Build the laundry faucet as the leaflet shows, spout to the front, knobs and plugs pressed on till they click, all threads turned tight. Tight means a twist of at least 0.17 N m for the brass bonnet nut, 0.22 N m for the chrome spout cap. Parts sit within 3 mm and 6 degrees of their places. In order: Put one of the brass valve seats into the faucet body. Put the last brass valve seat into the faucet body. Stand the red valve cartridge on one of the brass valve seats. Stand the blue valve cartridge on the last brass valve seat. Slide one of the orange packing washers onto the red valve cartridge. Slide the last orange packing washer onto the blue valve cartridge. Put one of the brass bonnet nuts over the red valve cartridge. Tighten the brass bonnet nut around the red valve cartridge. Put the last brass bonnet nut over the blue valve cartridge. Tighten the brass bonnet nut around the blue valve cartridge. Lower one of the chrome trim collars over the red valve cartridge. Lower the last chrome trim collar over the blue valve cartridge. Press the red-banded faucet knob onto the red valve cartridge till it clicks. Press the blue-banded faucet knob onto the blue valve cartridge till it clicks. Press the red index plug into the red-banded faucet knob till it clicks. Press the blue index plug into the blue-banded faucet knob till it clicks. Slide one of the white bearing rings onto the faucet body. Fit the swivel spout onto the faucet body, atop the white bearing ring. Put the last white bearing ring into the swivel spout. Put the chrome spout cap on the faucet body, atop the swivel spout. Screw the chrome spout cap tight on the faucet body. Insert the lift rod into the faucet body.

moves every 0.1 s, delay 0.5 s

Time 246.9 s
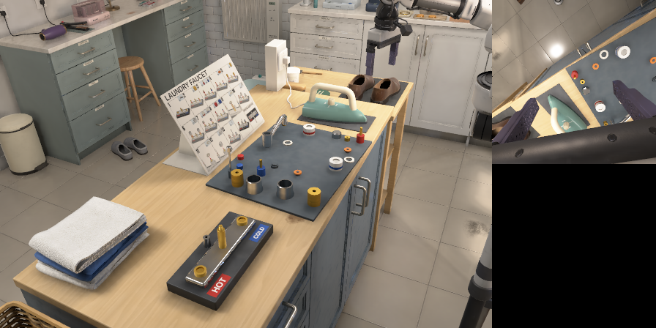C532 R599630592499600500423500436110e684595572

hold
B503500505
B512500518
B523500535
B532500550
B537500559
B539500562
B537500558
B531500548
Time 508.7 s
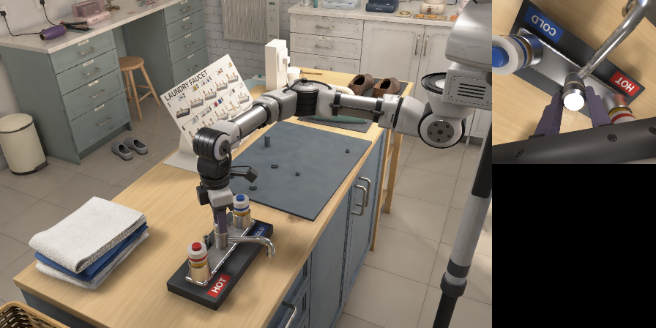C532 R471676467500600500530500405033e530626535

R500500500500552500500e500500500
R500500500500552500500
R500500500501552500500
R500500500501552501500
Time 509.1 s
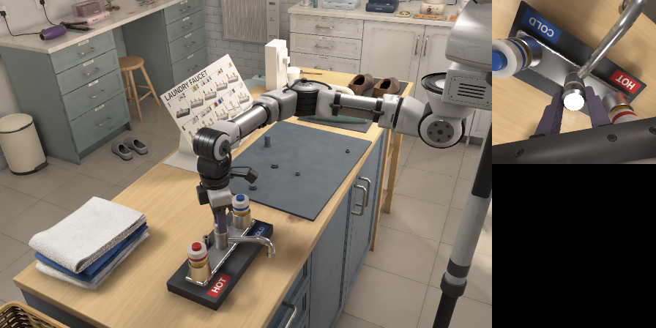C532 R471676467500600500519500402033e530625535

R500500500501552501500
R500500500501552500500
R500500500500552500500e499501499
R500500500500552500500
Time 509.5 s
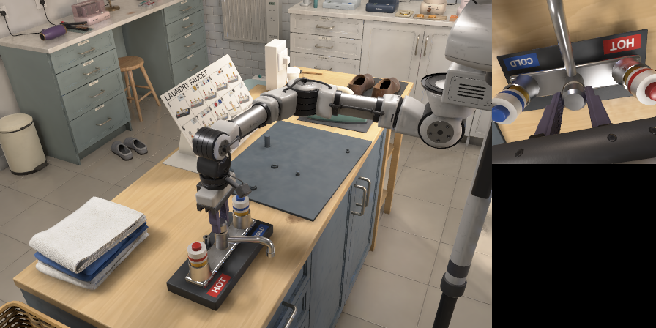C532 R471676467500600500446500416033e530625535

R500500501500552500500
R500500500501552500500
R500500500501552500500
R500500500501552500500
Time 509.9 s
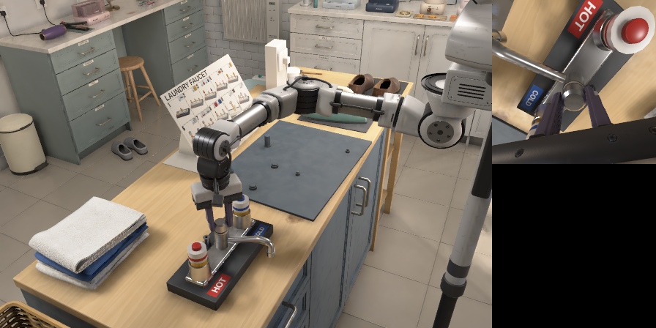C532 R471676467500600500402500478033e530623535

R500500500501552501500
R501500500501552501500
R501501500501552501500
R501501500501552500500
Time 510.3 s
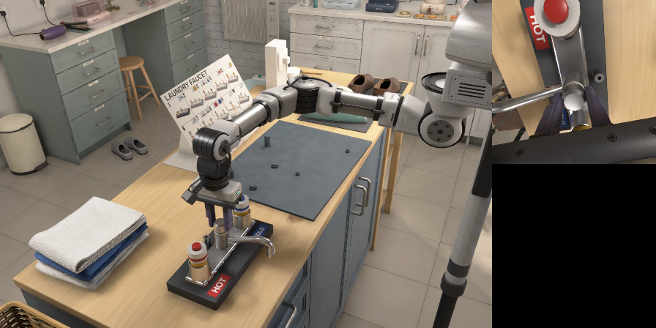C532 R471676467500600500415500553033e530623535

R501501500501552500500
R501501500501552500500
R501501500501552500500
R501501500501552500500
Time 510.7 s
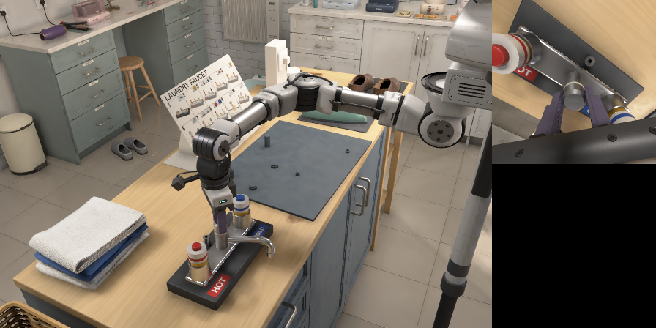C532 R471676467500600500478500598033e530621535

R501501500501552500500e500498499
R501501500501552500500
R501501500501551500500
R501501500500534499500
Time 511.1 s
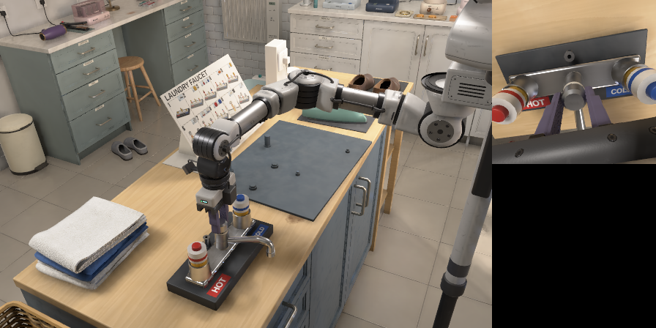C532 R471676467500600499553501585033e530619535

R500501500500514499500
hold
hold
R500501500500499500510
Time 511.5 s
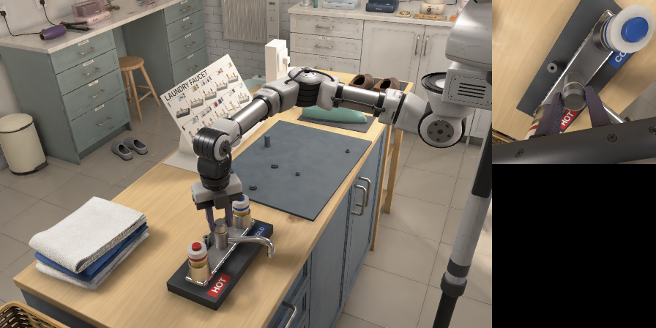C532 R471676467499600500598501522033e531617535

hold
hold
hold
hold
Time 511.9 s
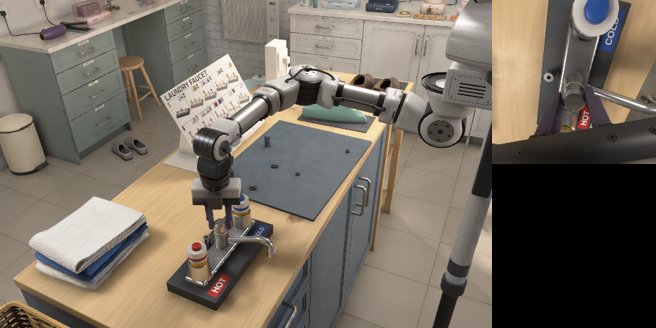C532 R471676467500600500600500491033e531616534

R500499500
R500499500500499500500
R500500500500483500500
R500500500500462499500
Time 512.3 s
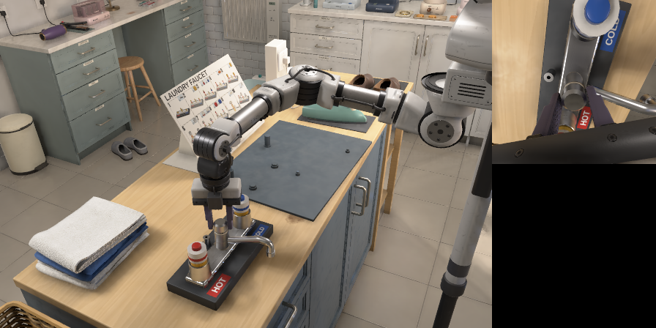C532 R471677467500600500600500491042e531616535

R500500500500451499500
R500500500500448500500
R500500500499448500500
R500500500499448500500
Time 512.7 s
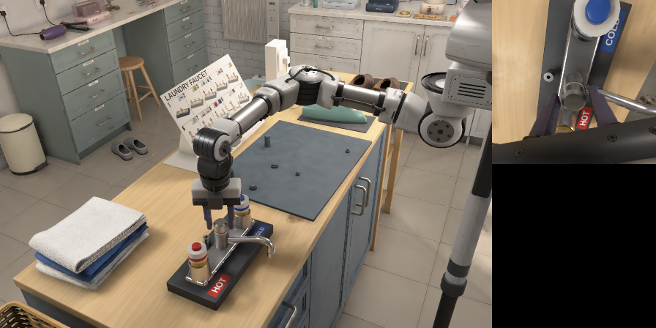C532 R471677467500600500600500495043e531616534

R500500500500448500500
R500500500500448500500
R500500499500448500500
R500500500500448500500
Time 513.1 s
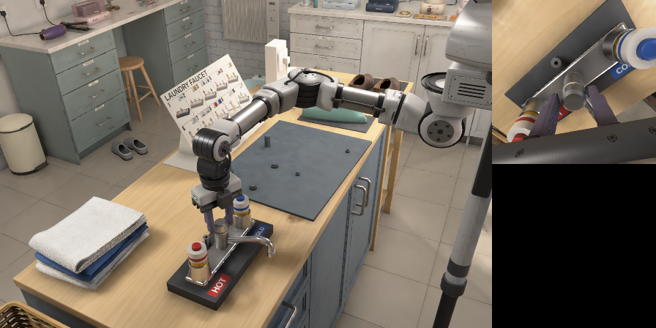C532 R471677467500600500578500563043e530618534

R500500500500448500500
R500500500499448500500
R500500500499448499500e499508500
R500500500500448499500
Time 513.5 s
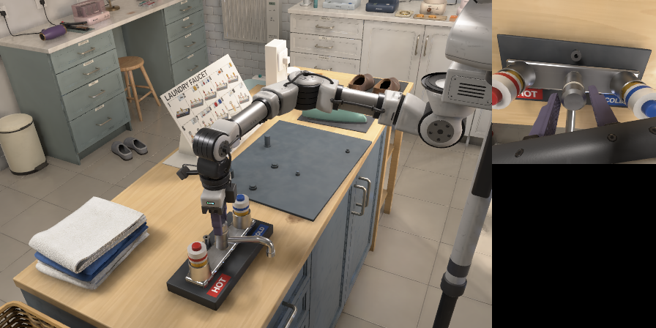C532 R471677467500600500511500599043e530620535

R500500500500448500500
R500500500500448500500
R500500500500448500500
R500500500500448500500
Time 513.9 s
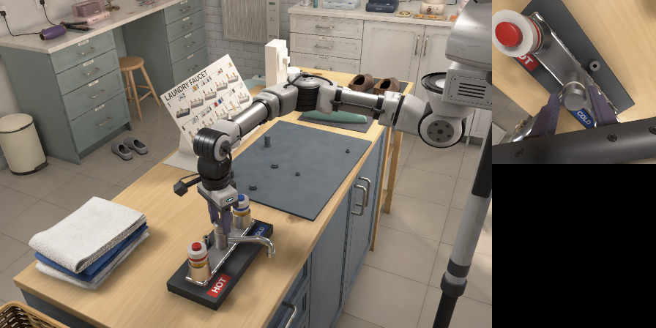C532 R471676467500600500437500578043e530621535

R500500500500448499500
R500500500500448499500
R500500500499448500500
R500500500499448500500
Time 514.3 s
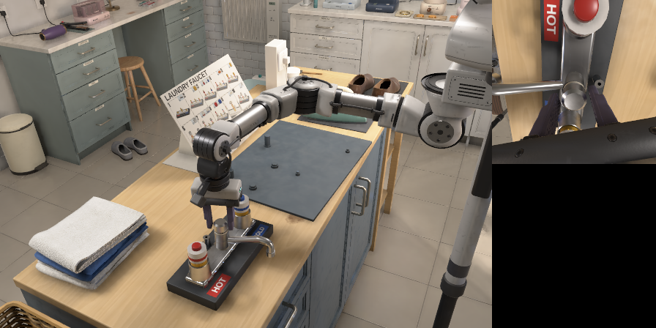C532 R471677467500600500401500510043e530624535

R500500500500448500500
R500500500500448500500
R500500500500448499500
R500500500500450499500
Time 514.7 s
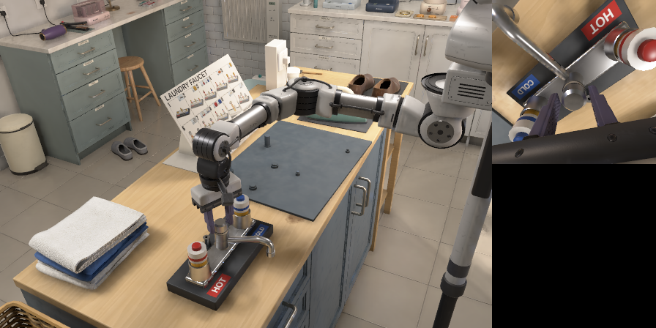C532 R471677467500600500422500437043e530624535

R500500500500466500500
R500500500500486500500
hold
hold
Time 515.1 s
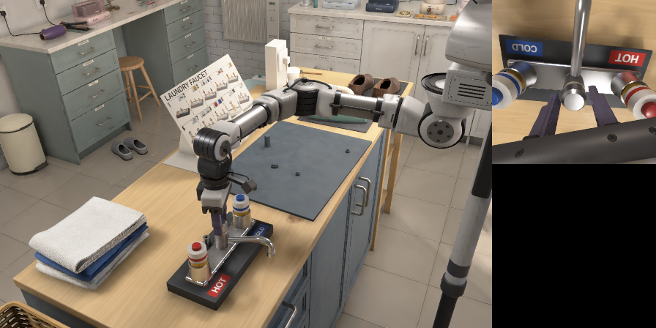C532 R471676467500600500490500401043e530625535

R500500500500500500460
R500500500500500500460
R500500500500500500460
hold
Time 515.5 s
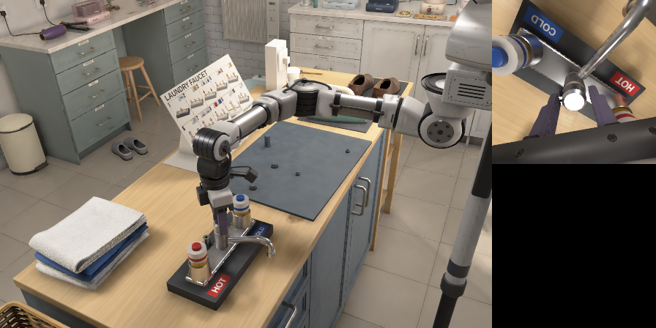C532 R471676467500600500530500405043e530626535

R500500500500500500462
hold
R500500500500502500500
R500500500500518500500
R500500500500538500500e499502499
R500500500500549501500
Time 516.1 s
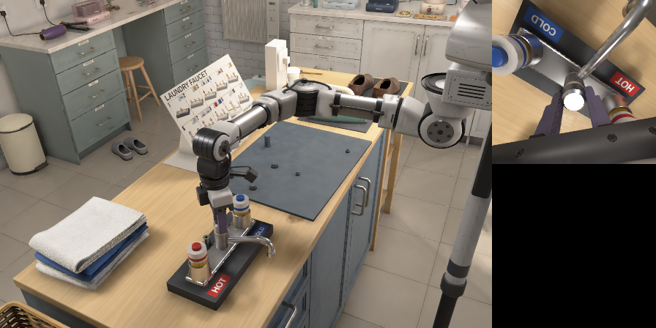C532 R471676467500600500530500405033e530626535

R500500500501552501500
R500500500501552500500
R500500500501552500500
R500500500501552500500
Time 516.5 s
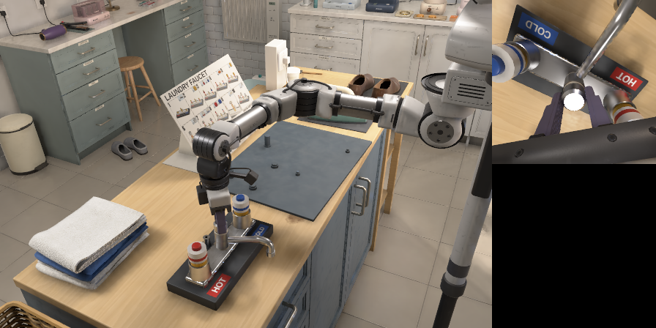C532 R471677467500600500512500401033e530626535

R500500500501552500500
R500500500501552500500
R500500500500552500500
R500500500500552500500
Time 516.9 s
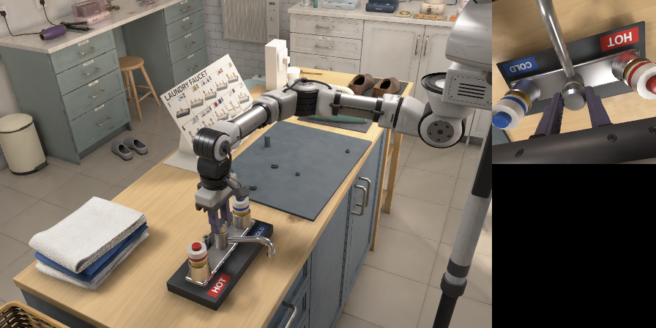C532 R471677467500600500439500421033e530625535

R500500500500552500500
R500500500501553500500e500499499
R500500500501553500500
R500500500501552500500
